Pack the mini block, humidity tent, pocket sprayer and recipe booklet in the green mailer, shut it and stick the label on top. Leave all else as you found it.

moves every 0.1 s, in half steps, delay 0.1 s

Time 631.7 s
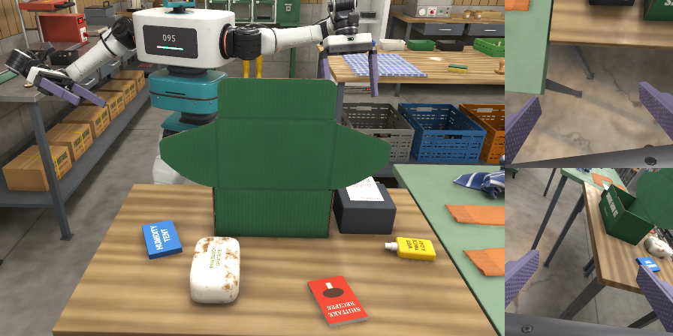C528 R386598535587537467482463409128e325608624 L576590528512592462402504480128e573560622

hold
R500494500 L500494500
R500482500e500482500 L500482500e500482500
R500466500e500464500 L500466500e500464500
R500454500e500456500 L500454500e500456500
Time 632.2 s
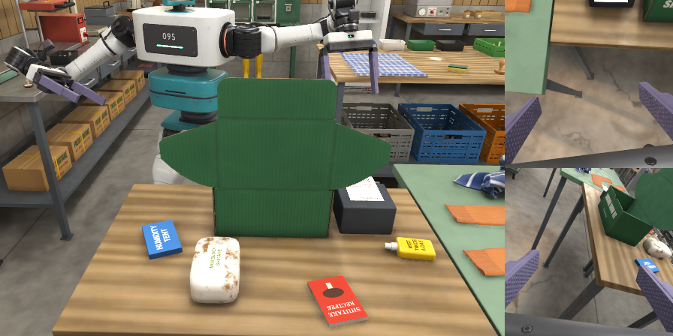C528 R386595535587537467482463409128e325606624 L576587528512592462402504480128e573559622

R500450500e499456498 L500450500e500456498
R500454500e499458498 L500456500e500458498
R500460500e500460500 L500460500e500460500
R500460500e500460500 L500460500e500460500
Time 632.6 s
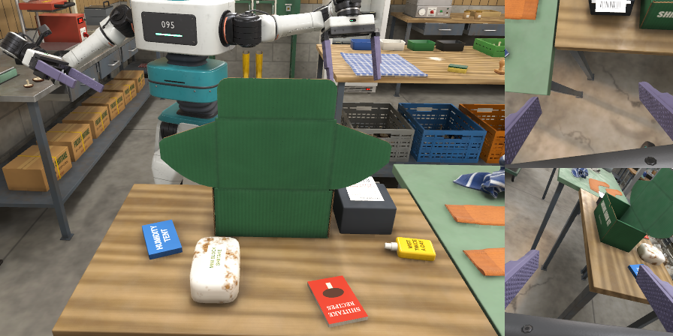C528 R386584535587537467482463409128e325597623 L576577528512592462402504480128e573549621

R500466500e501462502 L500466500e500462502
R500482500e503472505 L500480500e499472504
R500496500
hold
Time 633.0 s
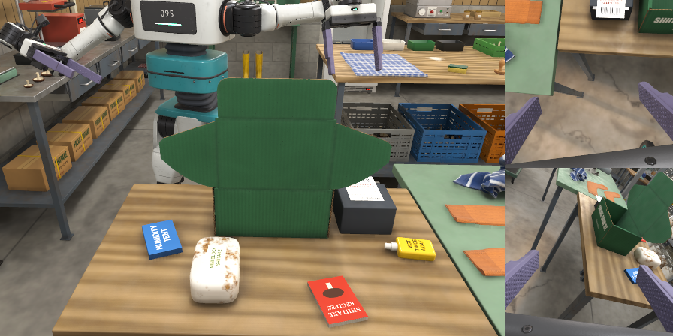C528 R386578535587537467482463409128e325589624 L576571528512592462402504480128e573541622

L500500500
hold
hold
B500500503
B500500510
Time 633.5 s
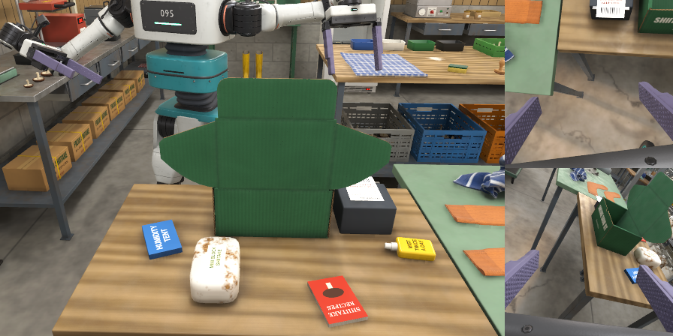C528 R386579535587537467482463409128e325589624 L576571528512592462402504480128e573541622

B500500519
B500500529
L501500502 B500500539
B500500548
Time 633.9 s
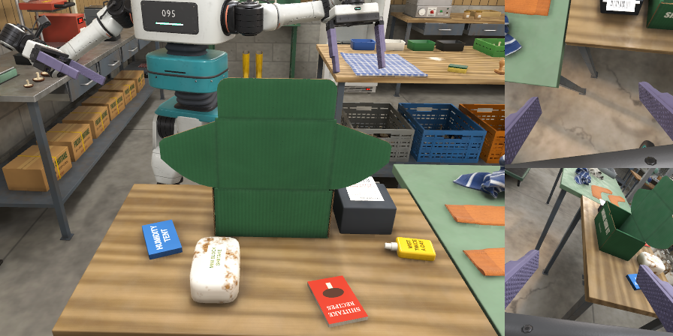C528 R391579532589537472487463408128e325589617 L581571535514592462403504475128e573541629

R502500499 B500500555
L502500500 B500500561
B500500567
B500500572
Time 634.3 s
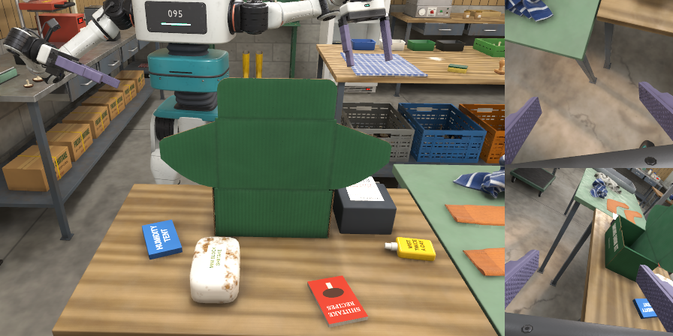C528 R408579524592537487502463407128e329589597 L595571558520592465409504459128e572541649

B500500576
B500500578
L500500502 B500500579
B500500579
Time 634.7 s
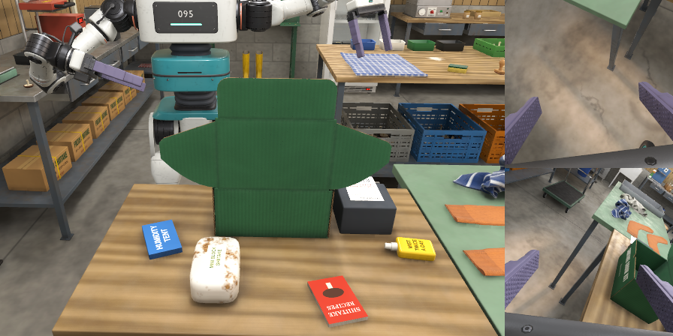C528 R433579517593537509523463410128e340589571 L607571594527592470421504439128e564541677

B500500578
B500500575
B500500571
B500500566
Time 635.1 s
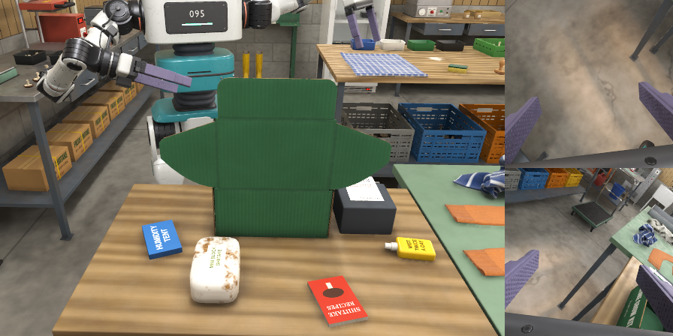C528 R460579517588537531544463418128e357589546 L611571633534592478437504422128e549541703

L500500498 B500500560
B500500553
B500500545
B500500536
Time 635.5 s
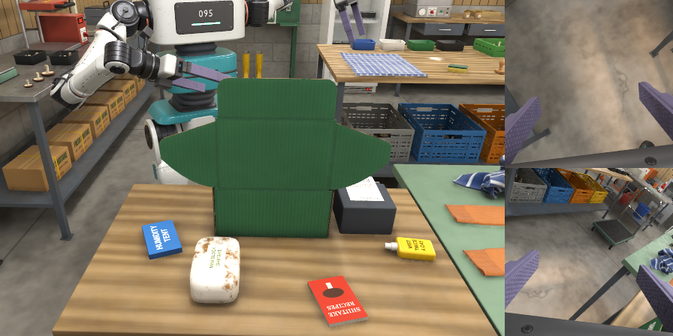C528 R481579521581537546559463428128e374589531 L608571663537591484453504412128e533541721

R498498500 L500500498 B500500527
B500500518
R498500500 L501500496 B500500508
B506500501
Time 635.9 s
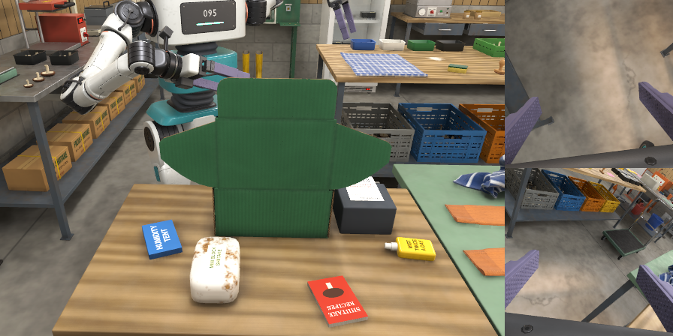C528 R490578525576537553565463433128e383589525 L604571677538592488461504408128e525541728

B517500499
R501502496 L500500498 B531500500
B544500500
B553500500
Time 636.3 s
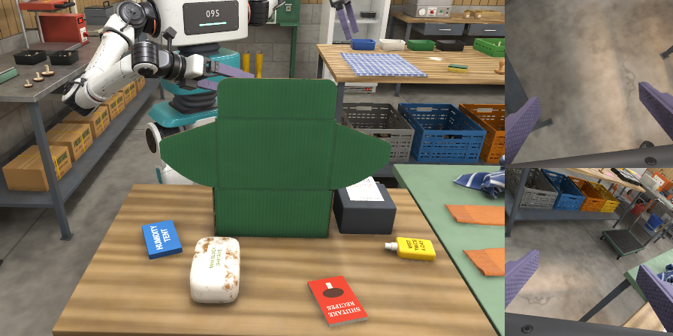C528 R494578519576537553565462433128e387589519 L608571671539591488461504408128e529541722

B558500500
B560500500
B558500499
B552500499
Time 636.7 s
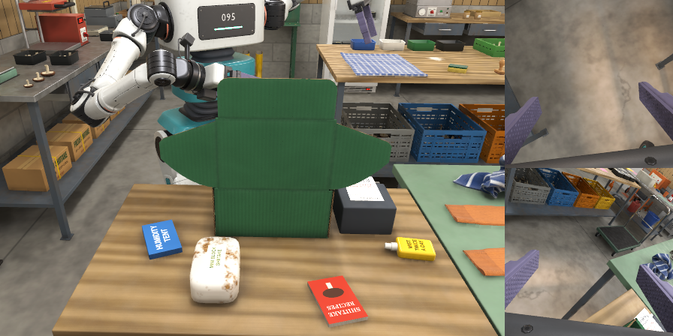C528 R508578498576537553565463433128e401589498 L622571651538592488461504408128e543541702

B543500500
B531500500
B518500500
B506500498
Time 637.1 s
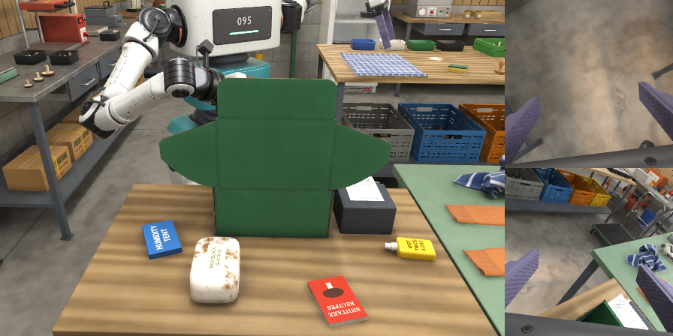C528 R519579482576537553565463433128e412589482 L633571634538592488461504408128e554541685

B499500490
B498500477
L500500498 B500500464
R499502496 L501500494 B501500452
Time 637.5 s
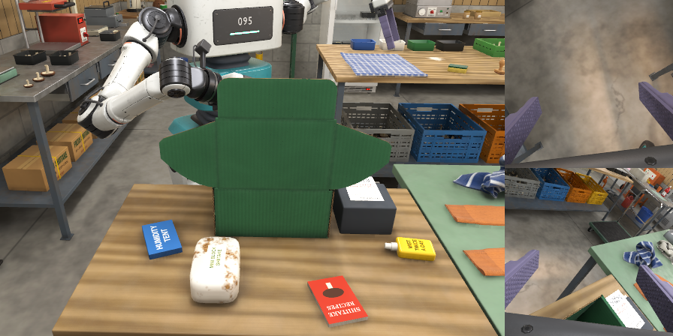C528 R516578480578537551562463431128e409589483 L635571628538592487458504409128e558541682

L501500496 B501500442
B500500434
L500500500 B500500429
L500500498 B500500427
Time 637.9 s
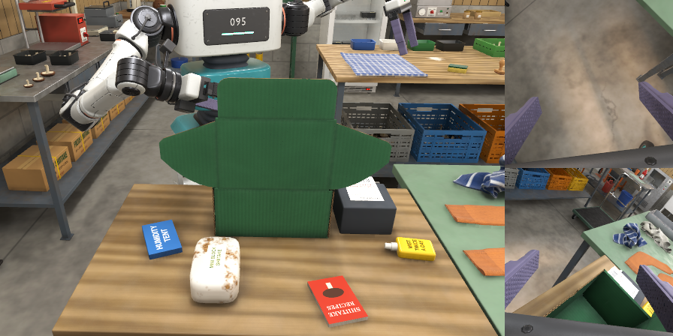C528 R497579474585537537550463422128e393589497 L640571600535592480443504418128e574541666

R500500500 B500500427
B500500429
B500500433
B500500441
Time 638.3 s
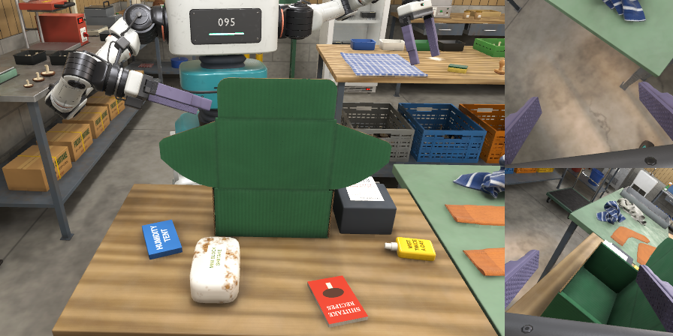C528 R472578473592537517531463412128e375589518 L639571563530592473426504433128e589541643

L500500502 B500500451
B500500462
B500500474
R502500500 L501500502 B500500488
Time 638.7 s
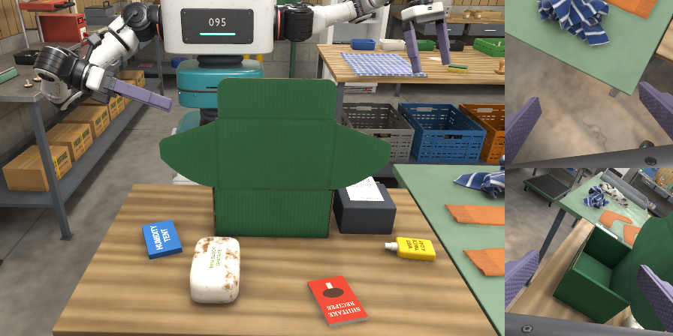C528 R454578475593537502517463409128e365589535 L634571539525592469417504445128e597541625

R504500501
L501500502
hold
hold
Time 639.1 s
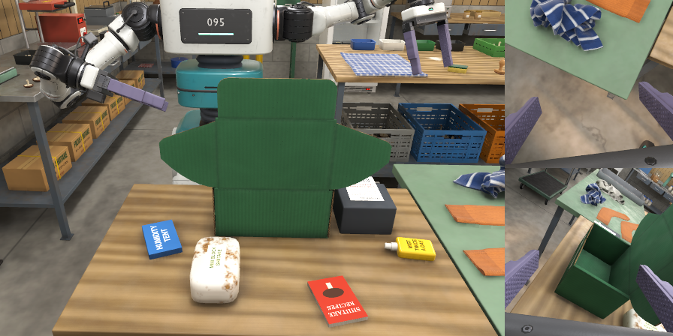C528 R453578476593537500515463408128e364589537 L633571536525592468415504447128e597541623

R518502480490498514494 L486510482498510500500
R535502459480496530500 L469524459496520499480
R541506451470494546500 L454536437494530499500
R534510449461492556500 L443544424492538500500
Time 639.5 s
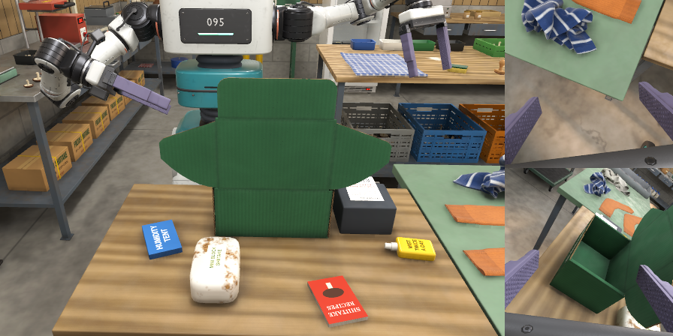C528 R456579472589547499521458412128e367585530 L630574532523591465412504453128e598542622

R519510457458488561500 L434546417493540502500
R504510470457482563500 L431548414495540505500e532514456
R485516480459472564500 L431550416497540505500e534512447
R467522485461464564500 L431548421501538504500e537504437
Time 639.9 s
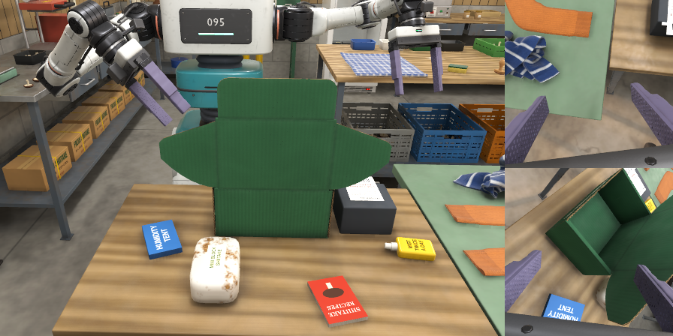C528 R461581463560579487551449430122e376571514 L616584514510590457402501480108e603544615

R442530492470454562500 L432546425503534503500
R420538498480446561500e484444496 L437542430506532501500
R398548505494440554500e464442511 L450534446504526499500
R388552511507440545500e463450517 L466524464502518499500
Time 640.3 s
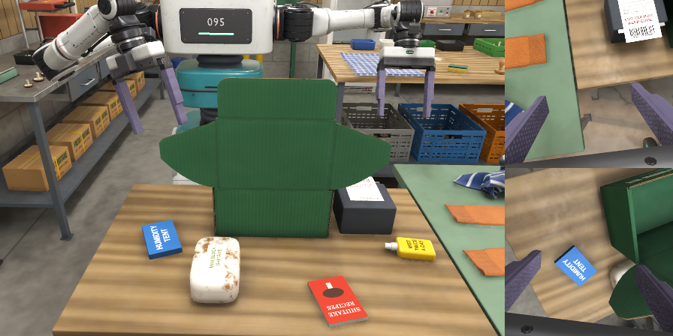C528 R449588460524595480589471466122e377559509 L602594497496591458400499507108e611544599

R406542513514452535500e474464514 L482510483500510498500
R433528512513466524500e483474510 L495502495
R465514508507482512500e493484504
R489504503503494505500
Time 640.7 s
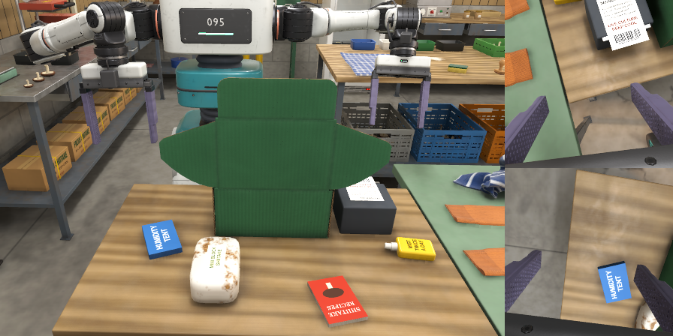C528 R429597463502600492600498501122e371550512 L597597492494591460401500517108e613544593

hold
hold
hold
L500500500
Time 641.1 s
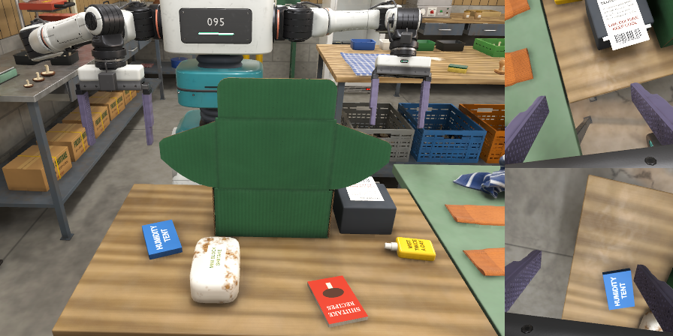C528 R428597463500600493600500503122e370550512 L597597492494591460401500516108e613544593

B504500500
B516500500
B529500500
B534500500
R499504496 B527500500
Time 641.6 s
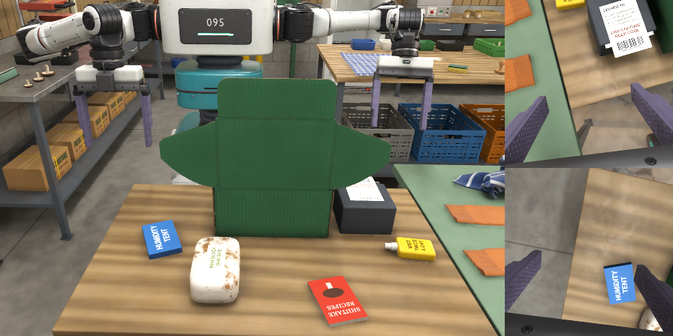C528 R428597457500600493600500503122e370550506 L597597486494591459401500516108e613544587

B512500500
B502500500
hold
B501500500
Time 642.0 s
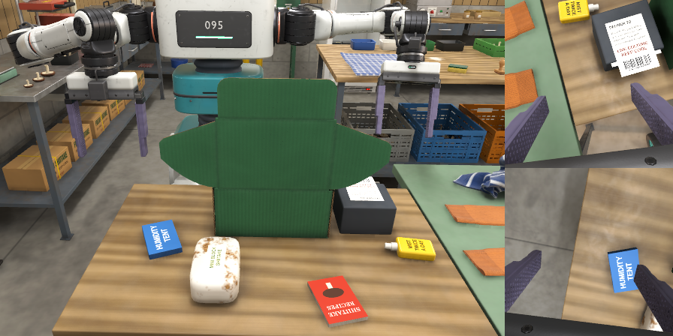C528 R427597449500600493600500503122e370550499 L597597478494591460401500516108e613544579

B503500500
B505500500
B505500500
B506500500
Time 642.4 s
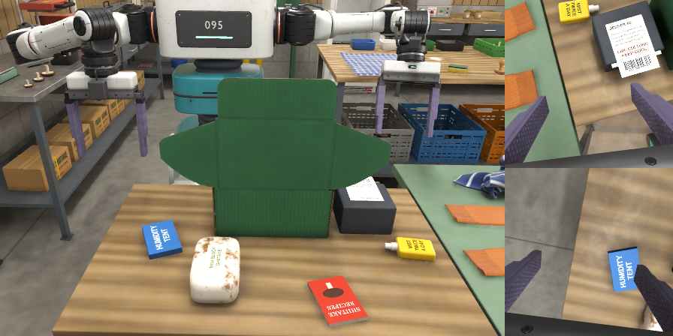C528 R427597448500600493600500503122e370550498 L597597477494591460401500516108e613544578

B507500500
B508500500
B508500500
B508500500
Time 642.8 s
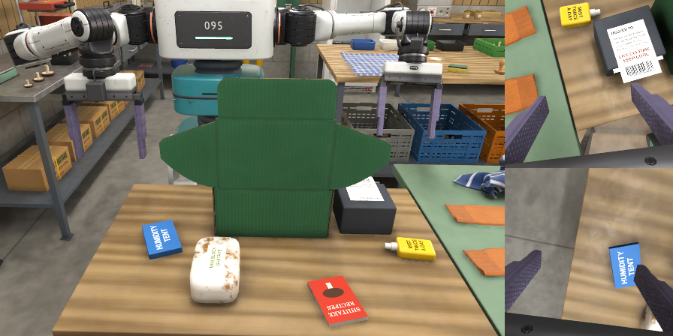C528 R427597445500600493600500503122e370550495 L597597474494591460401500516108e613544575

B509500500
B510500500
B510500500
B510500500
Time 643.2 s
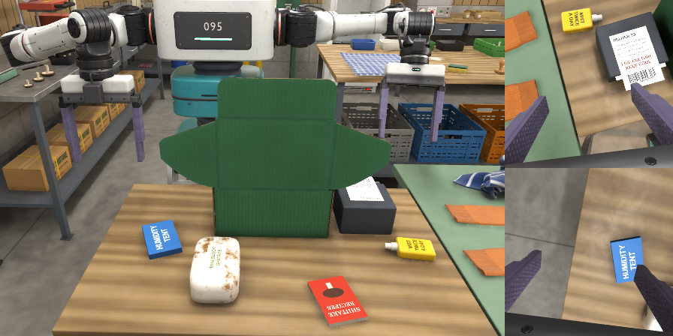C528 R427597441500600493600500503122e370550491 L597597470494591460401500516108e613544571

B510500500
B510500500
B511500500
B511500500
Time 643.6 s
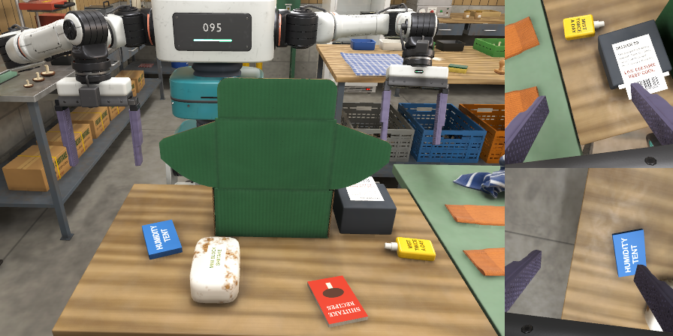C528 R427597437500600493600500503122e370550486 L596597466494591460401500516108e613544567

B511500500
B510500500
B510500500
B510500500
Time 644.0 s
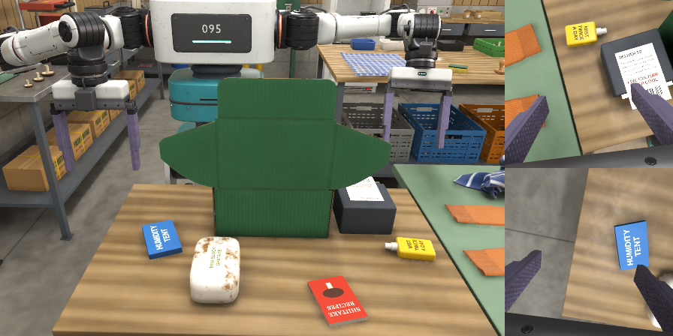C528 R427597432500600493600500503122e370550481 L596597461494591460401500516108e613544562

B509500500
B508500500
B508500500
B508500500
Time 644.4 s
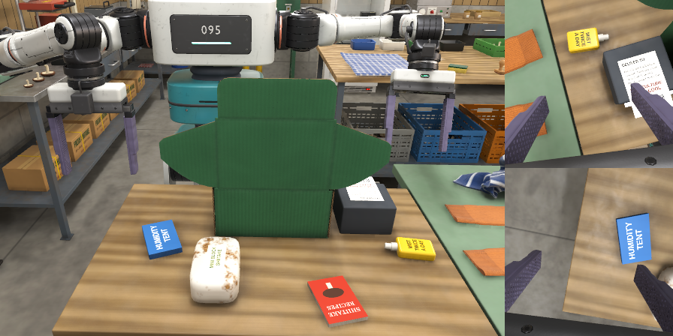C528 R427597428500600493600500503122e370550477 L596597457494591460401500516108e613544558

B507500500
B506500500
B506500500
B505500500
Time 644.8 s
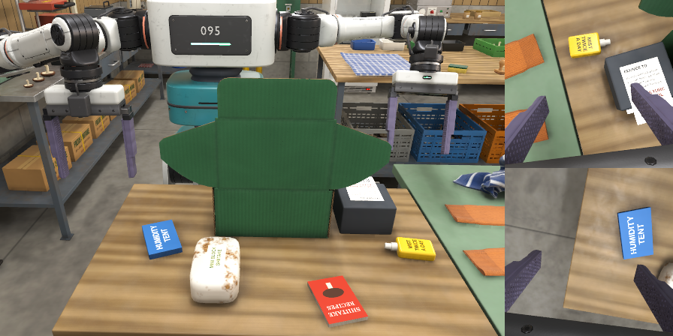C528 R427597425500600493600500503122e370550474 L596597454494591460401500516108e613544555

B504500500
hold
B502500500
hold
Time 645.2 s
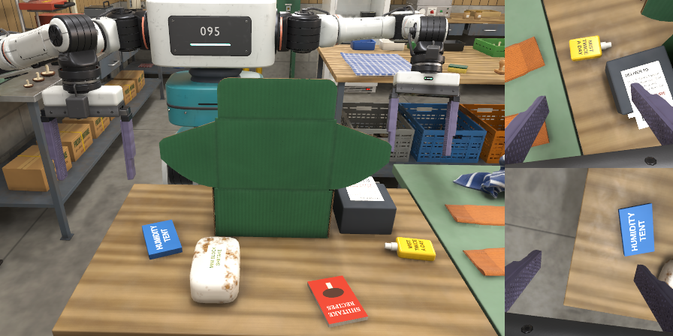C528 R427597423500600493600500503122e370550473 L596597452494591460401500516108e613544553

hold
hold
hold
hold
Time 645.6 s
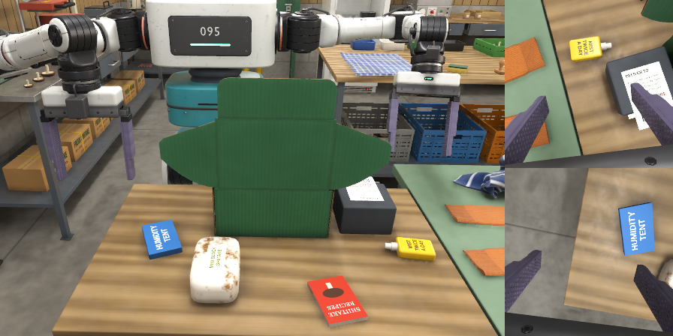C528 R427597423500600493600500503122e370550472 L596597452494591460401500516108e613544553

hold
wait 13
R512488501513492507500e526474480
R524474502525486517500e562442458 Le500500500
R538458504536482522500e599422445
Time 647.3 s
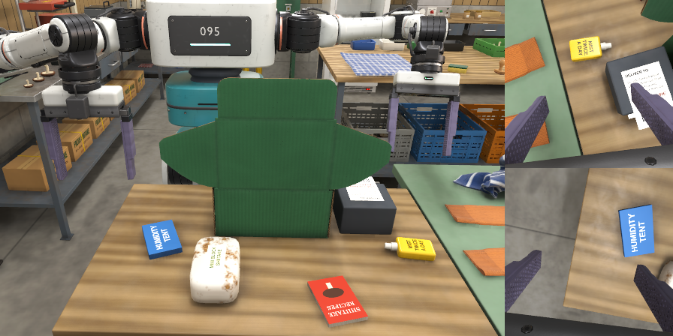C528 R428597423498600497600502506122e372548470 L596597452494591460401500516108e613544553

R548448504545484520500e622420451
R558452492539496510500e633438457
R566470476529508501500e628460475
R579502456513518491500e615482486
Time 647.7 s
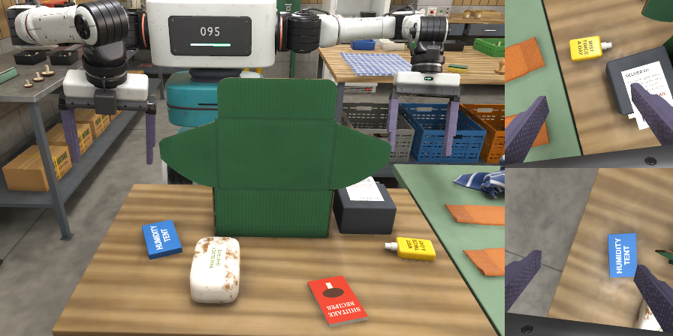C528 R438587423485596525598511517122e397532460 L596597452494591460401500516108e613544553

R593530441496524484500e602508489
R598554438486522484500
R600572441479516486500
R598582449471510491500
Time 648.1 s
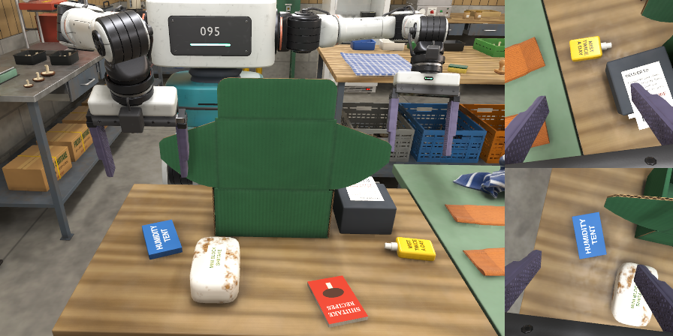C528 R458591412497596529600502503122e421533457 L596597452494591460401500516108e613544553

R596586456468504494500
R590590463466498497500
R582588471467496502500
R558576482472494503500
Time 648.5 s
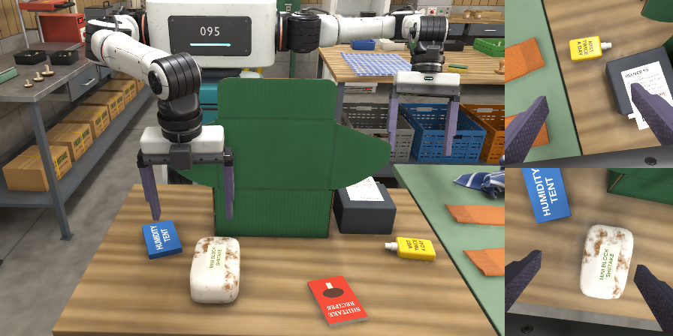C528 R478609403502600508600498501122e432540458 L596597452494591460401500516108e613544553

R534560488479494501500
R514534493
hold
R500502498498500500500
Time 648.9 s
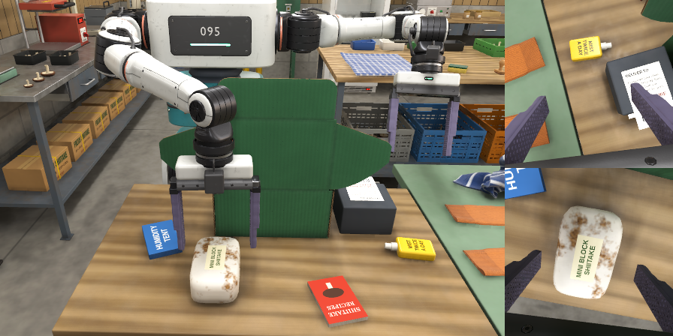C528 R487622401500600494600500505122e435545458 L596597452494591460401500516108e613544553

R500500500
hold
hold
R499520498500502500500
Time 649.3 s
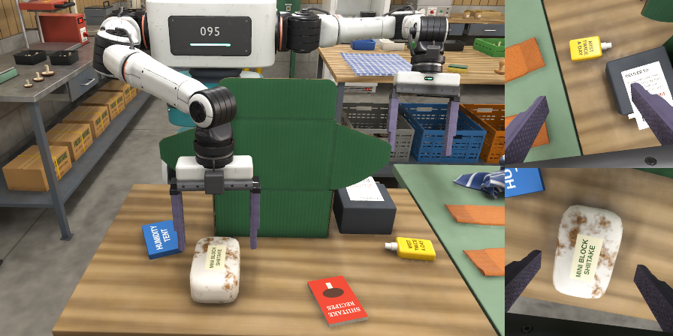C528 R487622401500600493600500505122e434545458 L596597452494591460401500516108e613544553

R497540497502504500500
R497554497502504500500
R497556495500504500500
R499550498500504500500
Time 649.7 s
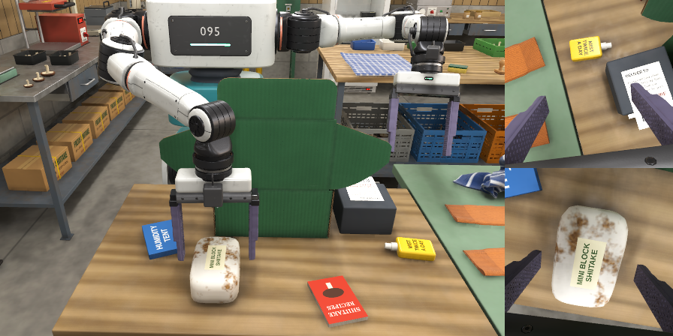C528 R487629400500600494600500503122e436550459 L596597452494591460401500516108e613544553

R499540498500504500460
R499522498
hold
hold
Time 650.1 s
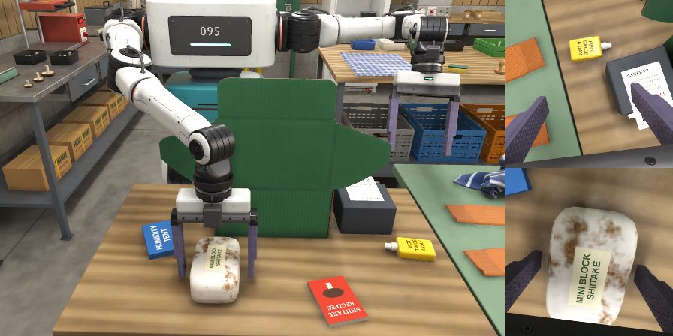C528 R486638400500600494600500500122e439555460 L596597452494591460401500516108e613544553

hold
hold
hold
hold
R500496500500500500494 L501502496500502500520
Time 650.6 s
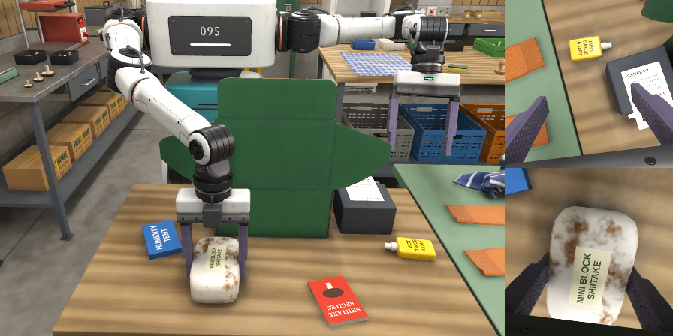C528 R486638399500600494600500500088e439555460 L596597452494591460401500516108e613544553

R500478500500502500500 L503514480495508503500
R493456502502502500500 L504530462489516510500
R464452505506506501500 L496544443487522526500
R429458511512510503500 L485554430488526538500
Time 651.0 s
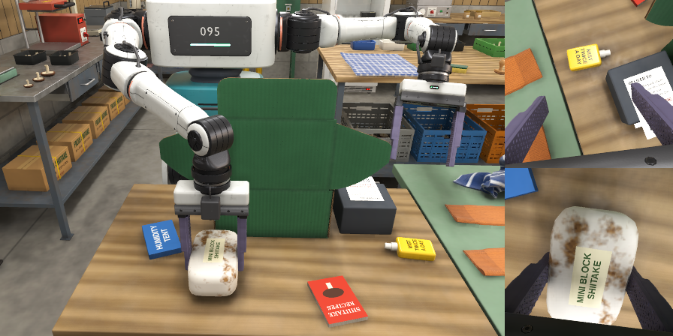C528 R485632400500600495600500499088e437552459 L597602446484589456403495525120e613544551

R400460520516512504500 L479560414490528541500
R385456531516512504500 L471562404492530539500
R380452544513512505500 L461560401496532530500
R383450553511510507500 L450556398499534518500
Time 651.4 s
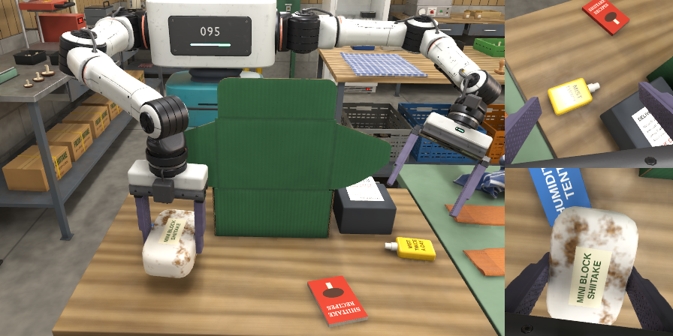C528 R463624405496600504599504490088e418545456 L592615427449576459417469546128e615546531

R393446565507510506500 L434550401499536506500
R402444576504508507500 L425546407499540496500e432528344
R417440590502506509500 L415536414498542483500e419516358
R434440599500504508500 L405526418496544474500
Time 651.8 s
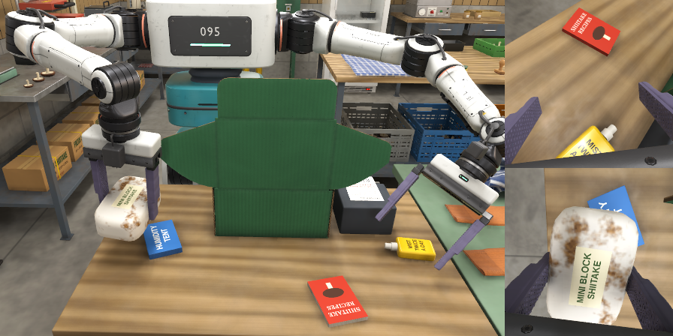C528 R440612419492599507598509484088e391537461 L577626405438574476435467568128e606552495

R460438609498502508500 L398522429495546464500
R490442613494498507500 L396516438492548457500
R528450610493496504500 L402506448490548450500
R561460600491494502500 L412504457491546448500
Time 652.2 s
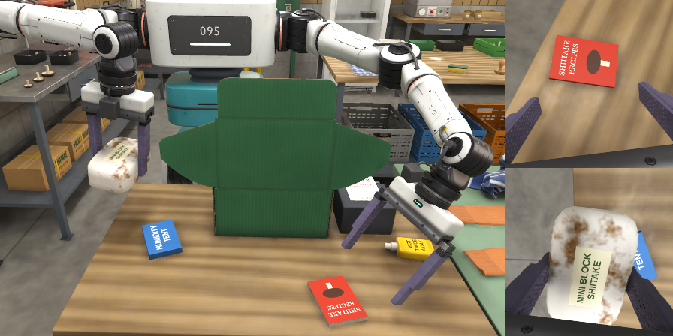C528 R434600443487599502598513483088e375528471 L555630391455589493457485589128e584553470

R592472577492492500500 L441506473492536459500
R616486556492490498500e588470463 L470512488494522474500
R631496536495490495500e607478459 L493510496495510486500
R636504516496490493500e613496461 L498504500
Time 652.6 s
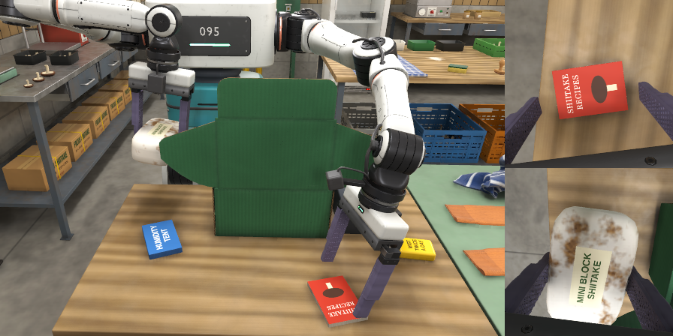C528 R455596458487599495599512488088e386521467 L544632385479598496477499597128e568549461

R636512500499492489500e611506468
R635516489499492487500e609516476
R631516480499492489500e603518485
R626514476501492490500e599522492
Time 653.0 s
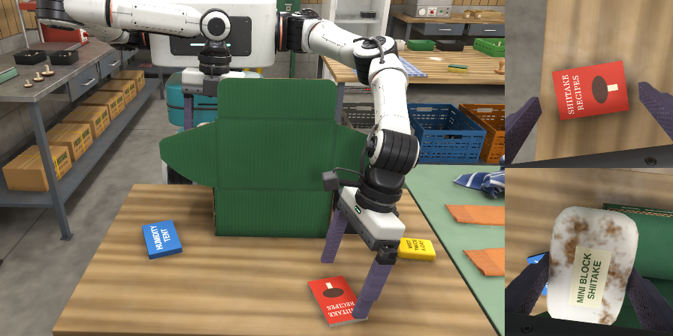C528 R484599457494600493600506494088e410522460 L544632385480598495478500597128e568548461

R601512478501494490500e577522497
R572508483e553516501
R538502489499498496500e529508501
Re508504500
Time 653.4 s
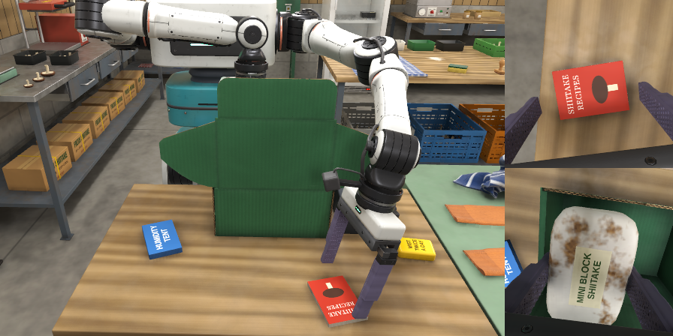C528 R503601453499600493600501497088e428526459 L544632385480598495478500597128e568548461

hold
hold
R500522500 L498508500
R500548500 L498514501
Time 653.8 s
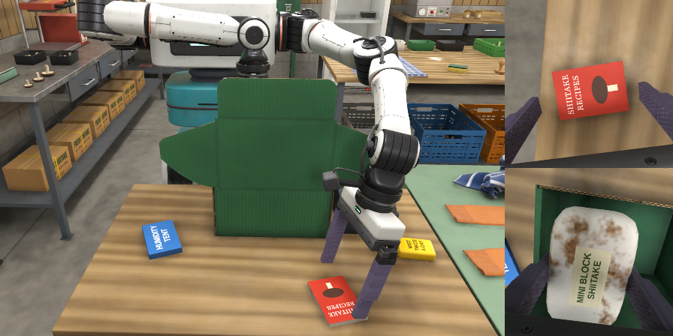C528 R503602453500600493600500498088e429527459 L544632385480598495478500597128e568548461

R502570499 L496518501502498500500
R502582499 L496518499
R500588498500498498500 L496518501
R500584498 L496516501
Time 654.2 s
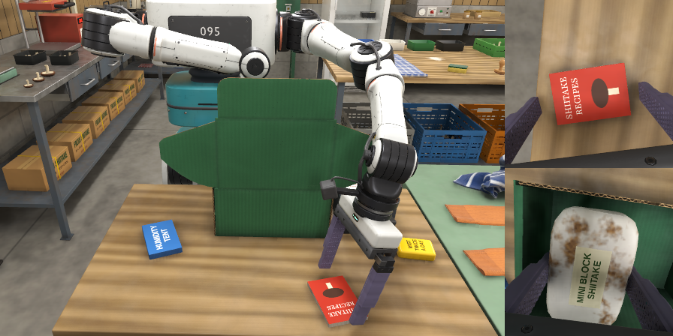C528 R504619453500600494600500498088e430535458 L543636385480598496477499597128e566551460

R500570500 L496516501
R502554500 L496514499
R502540500 L498514500500498500500
R500530500500498500510 L498512501500498500471
